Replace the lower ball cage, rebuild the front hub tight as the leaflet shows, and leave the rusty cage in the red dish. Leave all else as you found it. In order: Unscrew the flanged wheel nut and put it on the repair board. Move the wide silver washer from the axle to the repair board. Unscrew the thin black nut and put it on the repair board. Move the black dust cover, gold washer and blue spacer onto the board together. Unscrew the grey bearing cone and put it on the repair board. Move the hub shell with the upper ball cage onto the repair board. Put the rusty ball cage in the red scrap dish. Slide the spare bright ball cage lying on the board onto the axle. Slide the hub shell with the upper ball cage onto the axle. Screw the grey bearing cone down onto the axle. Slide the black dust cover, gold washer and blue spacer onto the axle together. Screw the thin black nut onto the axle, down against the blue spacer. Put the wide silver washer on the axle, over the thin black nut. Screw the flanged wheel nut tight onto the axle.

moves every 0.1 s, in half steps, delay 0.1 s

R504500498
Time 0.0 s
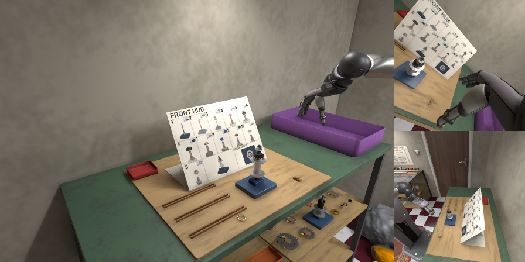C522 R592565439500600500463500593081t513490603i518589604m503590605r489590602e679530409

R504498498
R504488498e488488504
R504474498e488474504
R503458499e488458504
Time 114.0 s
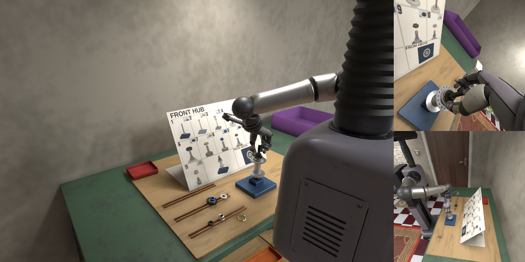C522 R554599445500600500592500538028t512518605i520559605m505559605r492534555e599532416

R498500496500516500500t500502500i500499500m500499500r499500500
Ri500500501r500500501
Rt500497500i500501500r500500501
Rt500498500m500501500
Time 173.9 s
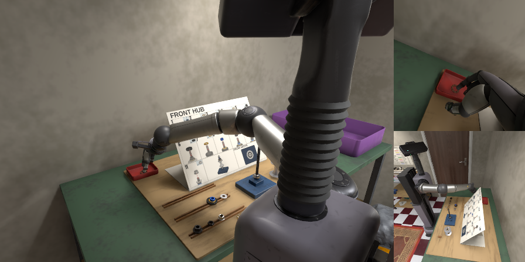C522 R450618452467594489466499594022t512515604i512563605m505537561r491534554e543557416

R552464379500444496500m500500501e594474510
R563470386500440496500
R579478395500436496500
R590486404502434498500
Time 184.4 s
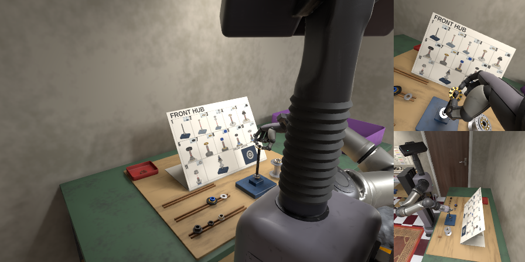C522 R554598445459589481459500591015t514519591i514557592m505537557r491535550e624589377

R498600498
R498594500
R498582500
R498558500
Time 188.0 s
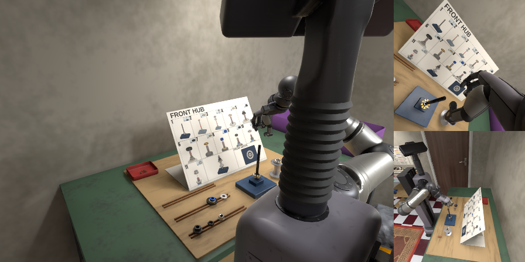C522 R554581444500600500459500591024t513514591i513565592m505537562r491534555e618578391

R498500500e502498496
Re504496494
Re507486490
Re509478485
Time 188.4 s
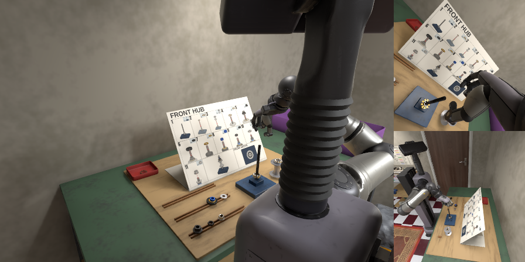C522 R554581445500600500459500591024t513514591i513565592m505537562r491534555e619577390

R498500498e511472483
Re511468481
R498502498e511466479
Re512460477
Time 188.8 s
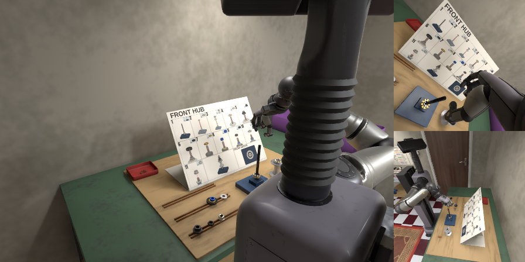C522 R554581444500600500459500591024t513514591i513565592m505537562r491534555e620572387

Re512454475
Re512452477
Re511454479
Re509456483
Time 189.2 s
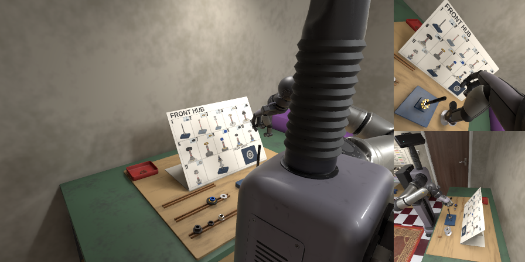C522 R554581444500600500459500591024t513514591i513565592m505537562r491534555e622564384

Re507458484
R498496498e507462486
Re505468488
hold
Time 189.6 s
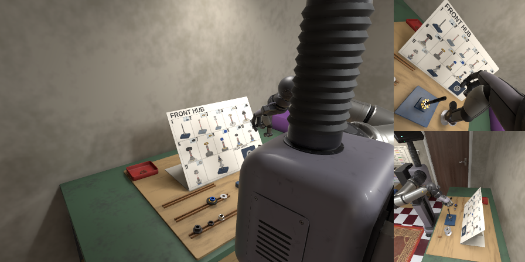C522 R554581444500600500459500591024t513514591i513565592m505537562r491534555e623557381

Re502482494
hold
hold
hold
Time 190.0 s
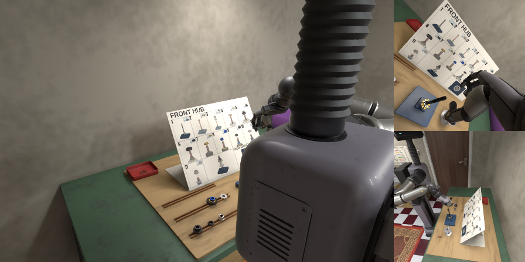C522 R554581444500600500459500591024t513514591i513565592m505537562r491534555e624555381

hold
R496498500
R492498499 B499498500
R486498499 B497496500
R482498499 B495494500
R476498496 B493492500
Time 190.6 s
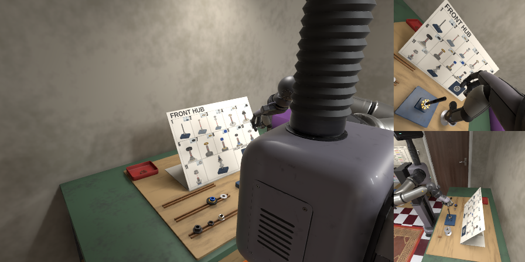C522 R554581445500600500459500591024t513514591i513565592m505537562r491534555e625554382

R470498496 B491490500
R464498496 B491489500
R462498496 B491489500
R460498495 B491489500
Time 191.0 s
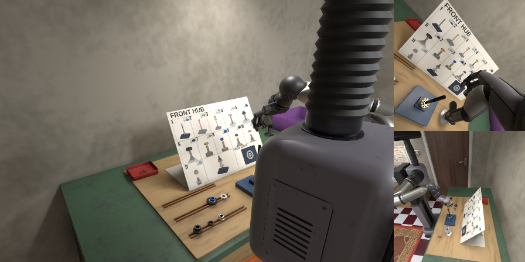C522 R555581445500600500459500591024t513514591i513565592m505537562r491534555e629553387

R462500496 B490489500
R466498496 B491490500
R470498496 B493492500
R474498498 B495494500
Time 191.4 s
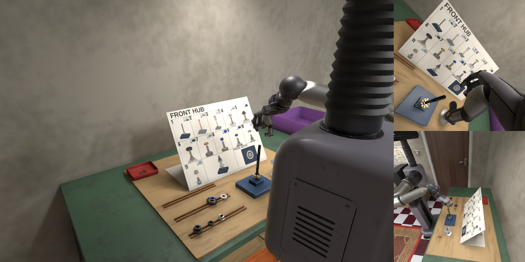C522 R555581444500600500459500591024t513514591i513565592m505537562r491534555e632551391

R478500499 B496496500
hold
hold
hold
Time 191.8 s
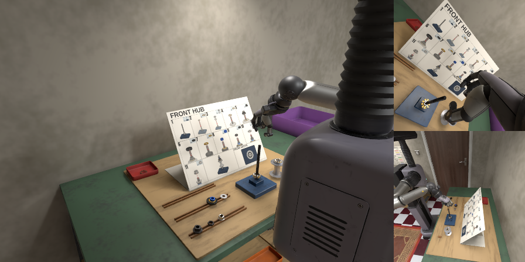C522 R554581444500600500459500591024t513514591i513565592m505537562r491534555e632551393

hold
hold
hold
R498492498500476500500t499495501i499506501
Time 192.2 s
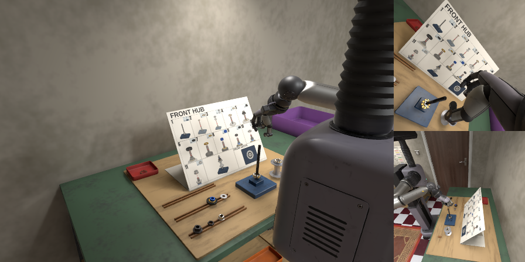C522 R554581444500600500459500591024t513514591i513565592m505537562r491534555e632551393

R500482500500456500500t499489507i499514510
R515472513500452500500t500487510
R536470528500462500500
R563484550500470500500i501502502
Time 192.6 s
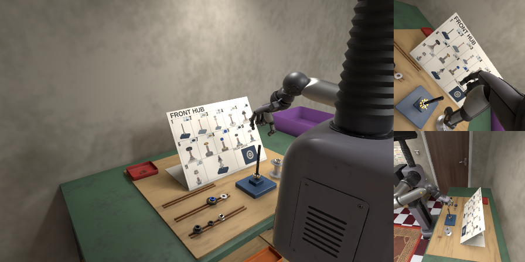C522 R556578446500600500439500579044t513501600i512579602m505537562r491534555e633552391

R584502565500472500500t500498502
R590532570502472500500
R586560566502470500500
R567590552502468500500
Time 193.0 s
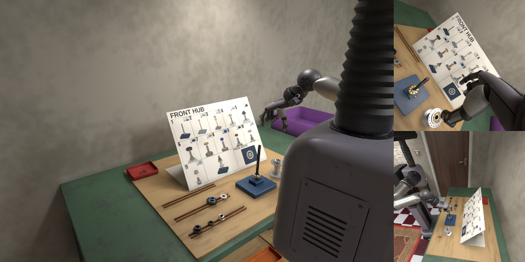C522 R570582457500600500427500568046t513500602i513579602m505537562r491534555e635554387

R550610539500466500500
R534622526500468500500
R525622520502472500500
R515608511502480500500
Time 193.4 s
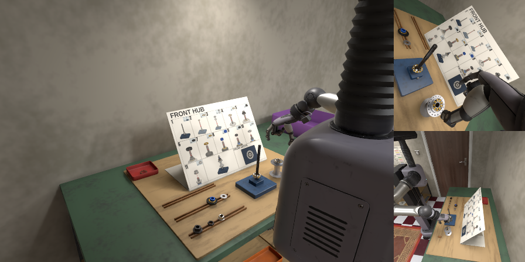C522 R578601463499600499415500553046t513500602i513579602m505537562r491534555e635555388

R508588505502490498500
R502554500
R498526498
hold
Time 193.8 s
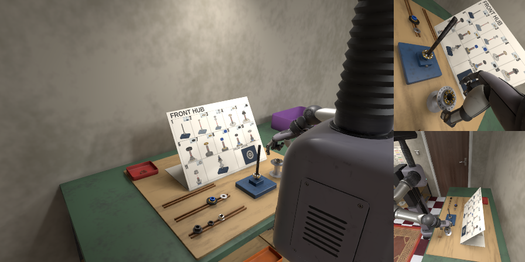C522 R579613464500600500413500549046t513500602i513579602m505537562r491534555e633555390

hold
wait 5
Rm500500501
Rt500498501i502503502m500500510
Rt500494502i504505503m499508528
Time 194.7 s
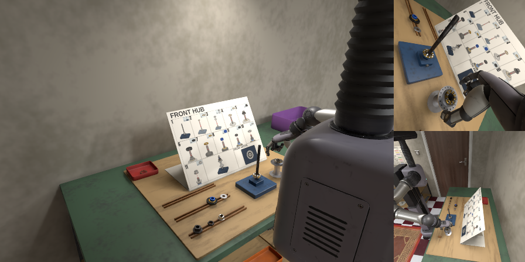C522 R579613464500600500413500549046t513499602i513580603m505536564r491534555e633555390

Rt500492502i505508502m499532540
Rt500492500i505506500m500552532
Ri504504499
Rm501527502
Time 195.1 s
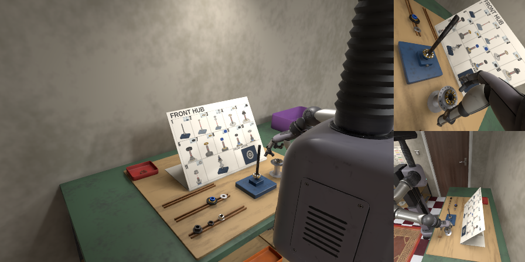C522 R579613464500600500413500549081t513490603i519587605m504581606r491534555e633555390

Rm501509499
Ri500503499
hold
hold
hold
